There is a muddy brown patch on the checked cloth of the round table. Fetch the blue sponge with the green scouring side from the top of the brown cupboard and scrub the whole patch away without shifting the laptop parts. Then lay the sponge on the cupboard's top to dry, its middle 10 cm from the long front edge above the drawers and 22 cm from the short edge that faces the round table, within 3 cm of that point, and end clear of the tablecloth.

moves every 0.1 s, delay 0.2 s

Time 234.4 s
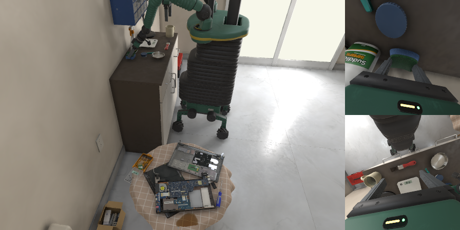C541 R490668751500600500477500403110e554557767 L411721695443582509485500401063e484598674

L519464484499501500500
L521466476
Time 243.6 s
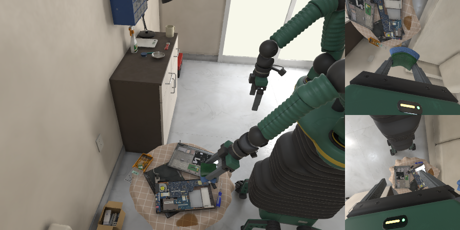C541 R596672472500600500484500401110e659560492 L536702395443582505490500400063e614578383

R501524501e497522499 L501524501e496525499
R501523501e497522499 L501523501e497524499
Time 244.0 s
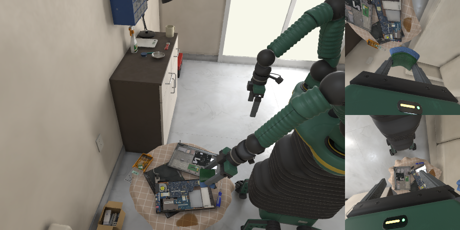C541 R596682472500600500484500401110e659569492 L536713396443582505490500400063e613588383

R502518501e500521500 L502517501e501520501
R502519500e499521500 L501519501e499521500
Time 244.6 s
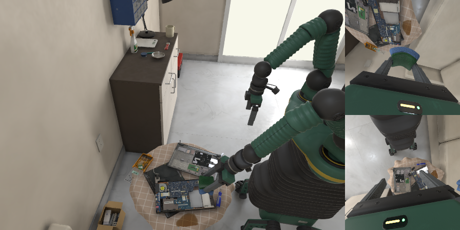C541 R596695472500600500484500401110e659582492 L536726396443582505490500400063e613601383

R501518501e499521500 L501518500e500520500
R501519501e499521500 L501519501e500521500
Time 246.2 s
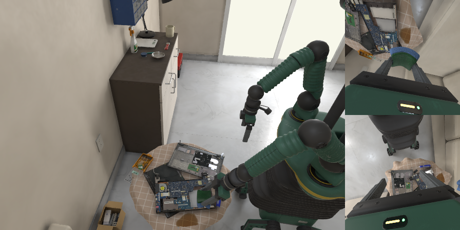C541 R596725472500600500484500401110e660614492 L536756396443582505491500400063e615633383

L501500501
L502507501500499500500
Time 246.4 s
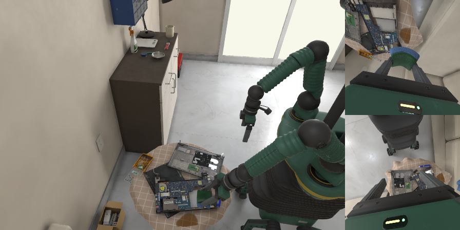C541 R596725472500600500484500401110e659614492 L536756395443582505491500400063e614632383

L503517502500498500500
L504529503500497500500
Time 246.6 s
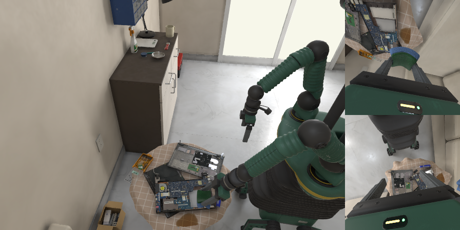C541 R596725472500600500484500401110e659614492 L536756396443582505491500400063e614633383

L504537503500496500500
L505543502500495500500
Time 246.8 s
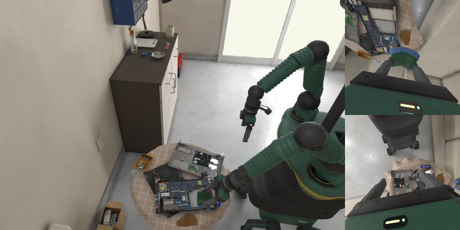C541 R596725472500600500484500401110e659614492 L536761396443582504492500400063e612635383

L505546503500495501500
L506548504500495501500
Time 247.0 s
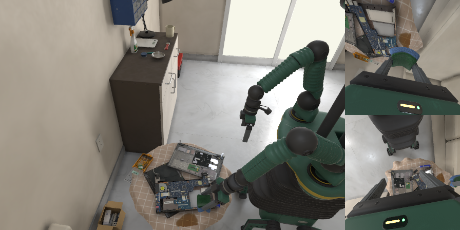C541 R596725472500600500484500401110e659614492 L537770396443582502496500400063e607641383

L506547503500495501500e478545498
L506547503500495500500e481546499
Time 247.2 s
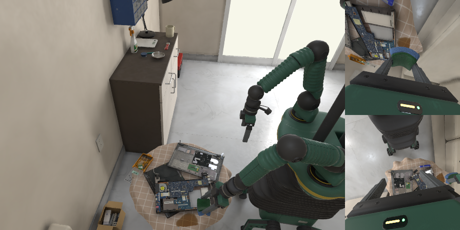C541 R596725472500600500484500401110e659614492 L538781397443582500499500400063e601649382

L506546503500495500500e484546502
L505541503500496500500e488542502
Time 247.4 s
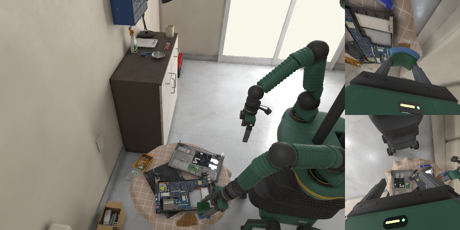C541 R596725472500600500484500401110e659614492 L539792398443582498503500400063e596659382

L504534504500497500500
L503527503
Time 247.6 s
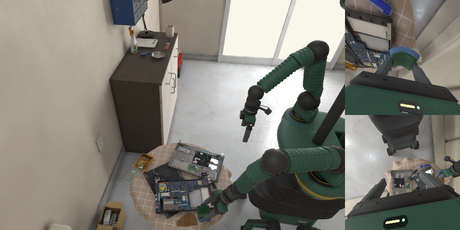C541 R596725472500600500484500401110e659614492 L540802398443582496507500400063e593668382

L502521502
L501516502
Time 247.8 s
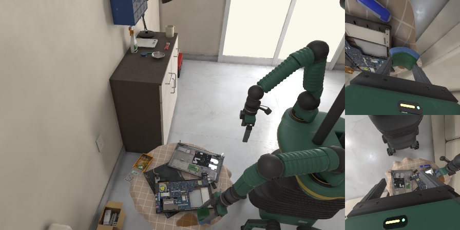C541 R596725472500600500484500401110e659614492 L541809399443582495509500400063e591676383

L500513502
L501508502
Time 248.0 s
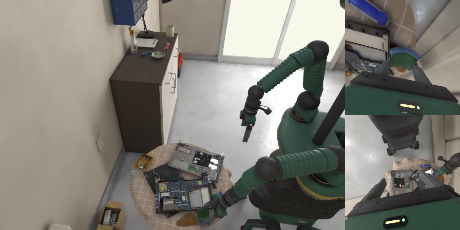C541 R596725472500600500484500401110e659614492 L541814399443582495509500400063e590681383

L501503501500500500500
hold
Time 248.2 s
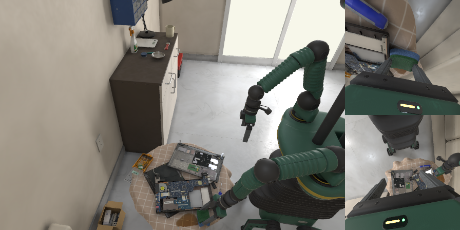C541 R597725472500600500484500401110e659614492 L541816399443582495509500400064e590684384

hold
L492500500
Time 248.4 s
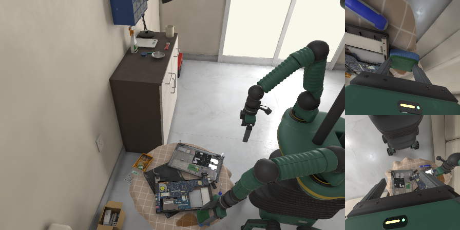C541 R597725472500600500484500401110e659614492 L541816399442582495509500400064e590685384

L483500499
L477500499
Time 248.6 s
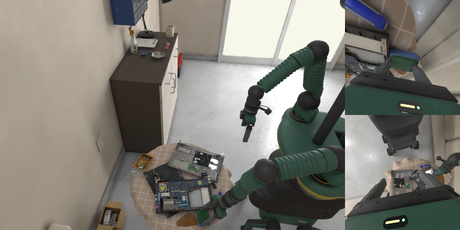C541 R597725472500600500484500401110e659614492 L540816399443582495509500400064e590685384

L474500498
L473500498
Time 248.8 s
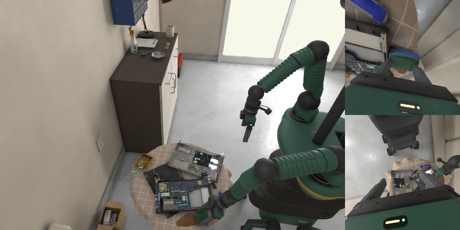C541 R597725472500600500484500401110e659614492 L536816399443582495509500400064e590686385

L474500498
L474500497
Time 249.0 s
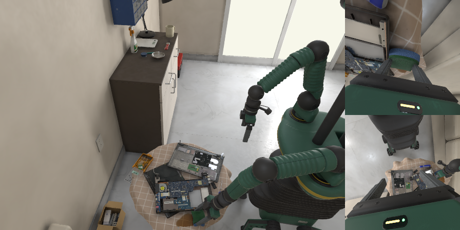C541 R597725472500600500484500401110e659614492 L531817399443582495509500400064e589686386

L474499496500500500500
L474499494
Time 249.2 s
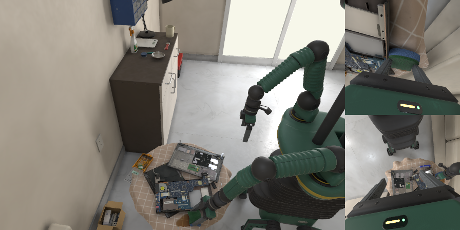C541 R597725472500600500484500401110e659614492 L526817398443582495509500400064e589687388

L475499491
L476499489
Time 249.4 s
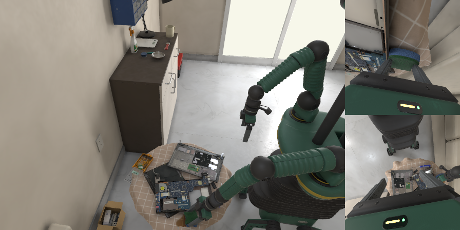C541 R597725472500600500484500401110e659614492 L520817397443582495509500400064e589689390

L477499487
L477499487
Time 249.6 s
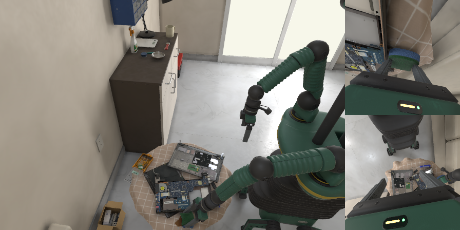C541 R597725472500600500484500401110e659614492 L515817396443582495509500400064e588690391

L477499487
L479499489
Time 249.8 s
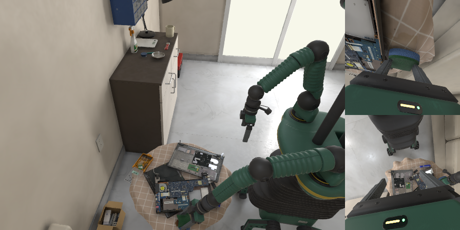C541 R597725472500600500484500401110e659614492 L511817393443582495509500400064e588692391

L483499492
L497499499
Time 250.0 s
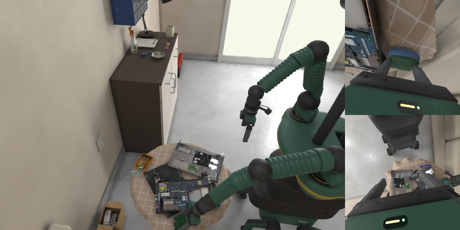C541 R597725472500600500484500401110e659614492 L506817390443582495509500400064e589695392

L510498504
L519499509
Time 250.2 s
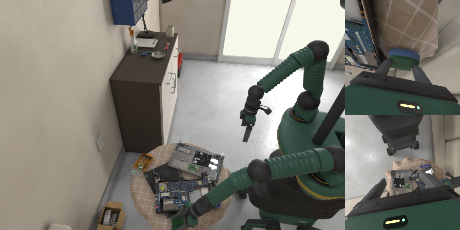C541 R596725472500600500484500401110e659614492 L503817389443582495509500400064e589698393

L524500512
L526500514
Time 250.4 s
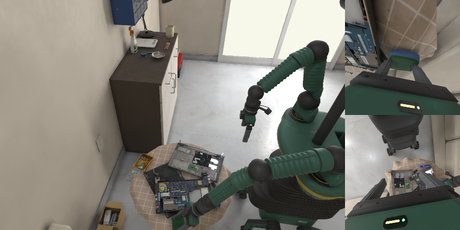C541 R596725472500600500484500401110e659614492 L506817390443582495509500400064e589696392

L526500515e500490497
L526500514e500493495
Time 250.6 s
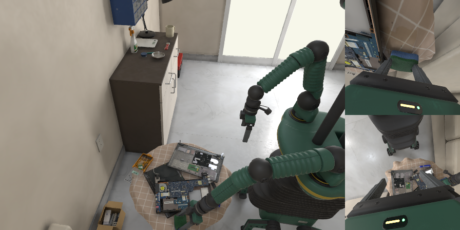C541 R596725472500600500484500401110e659614492 L511817392442582495509500400064e588694391

L527501513e501492494
L528501509
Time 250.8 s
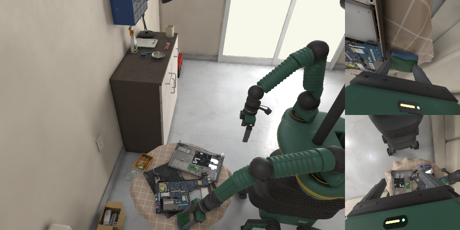C541 R596725472500600500484500401110e659614492 L515817395442581494509500400064e588691390

L529501506
L530500506
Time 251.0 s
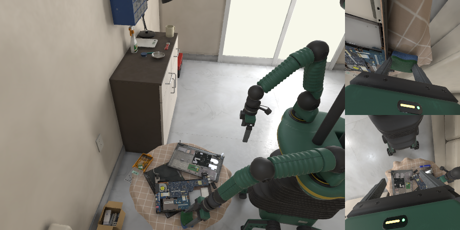C541 R597725472500600500484500401110e659614492 L520817397442581494509500400064e589689389

L529500504
L525500503
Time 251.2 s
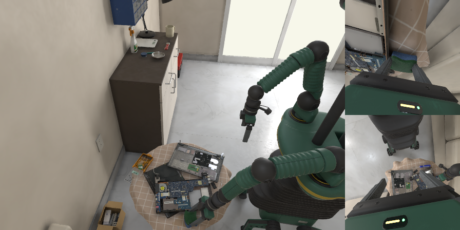C541 R596725472500600500484500401110e660615492 L526817398442581495509500400064e589688387

L521501503
L513501502
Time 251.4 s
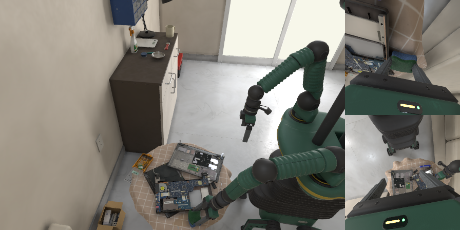C541 R596725472500600500484500401110e660614492 L531817399442581495509500400064e589687386

hold
L504500501
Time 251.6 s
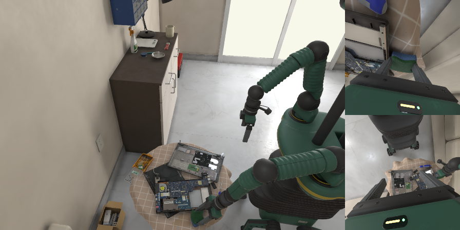C541 R596725472500600500484500401110e660614492 L535817399442581495509500400064e589686385

hold
L503498501
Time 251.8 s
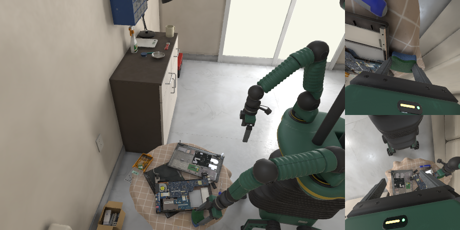C541 R596725472500600500484500401110e660614492 L535817399442581495509500400064e589686385

L503491500
L503480499
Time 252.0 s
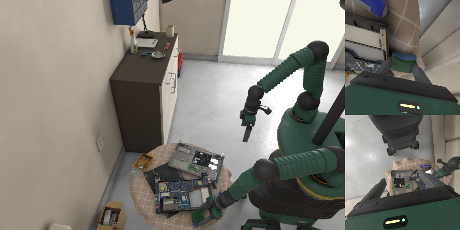C541 R596725472500600500484500401110e660614492 L535817399442581495509500400064e590686384

L502466498
L502456498
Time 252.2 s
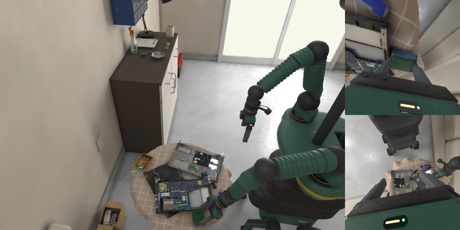C541 R596725472500600500484500401110e660615492 L536815399443582495509500400063e590685384

L503451500500501500500e510454498
L505449502500502499500e513453500
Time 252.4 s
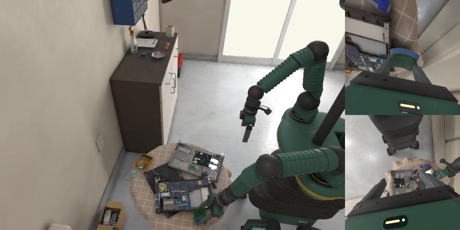C541 R596725472500600500484500401110e660615492 L536807398443582495509500400063e590678384

L507448504500503499500e517452503
L508447506500504500500e520454506
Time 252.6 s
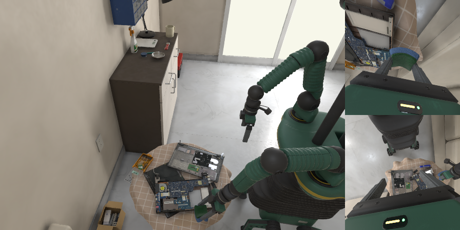C541 R596725472500600500484500401110e659614492 L537796398443582496508500400063e592669384

L508447506500503500500e524453507
L508447506500503500500
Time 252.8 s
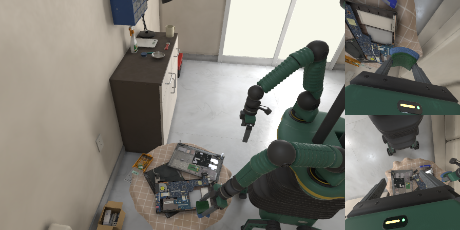C541 R596725472500600500484500401110e659614492 L538785399443582497505500400063e596658384

L509448507500504500500
L508448506500504500500
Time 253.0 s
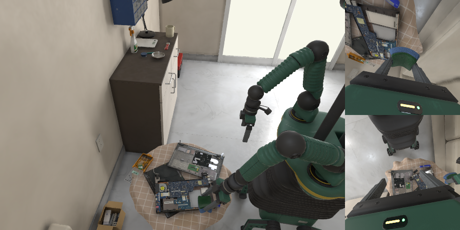C541 R596725472500600500484500401110e659614492 L540774400443582498503500400063e601648385

L508448506500504500500
L509447507500504499500
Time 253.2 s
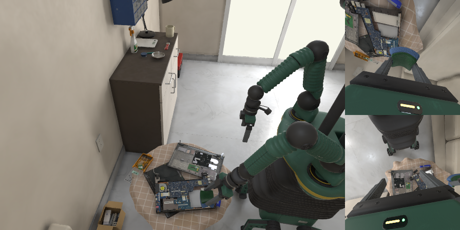C541 R596725472500600500484500401110e659614492 L542763401443582500500500400063e608638387

L509447507500504499500
L508447507500503500500
